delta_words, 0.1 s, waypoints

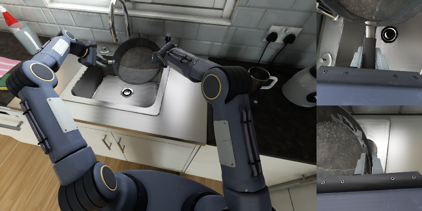R 20 535 685, -9 69 71, 99 9 4, 13. L -305 556 689, 44 82 36, 1 40 -92, 26. Camera 629, 0 81 58, 100 0 0

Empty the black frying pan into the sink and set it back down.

R left 5 up 8 tipaway 5 tipright 3 close 13 L left 1 up 6 away 7 tipaway 5 tipright 1 close 26
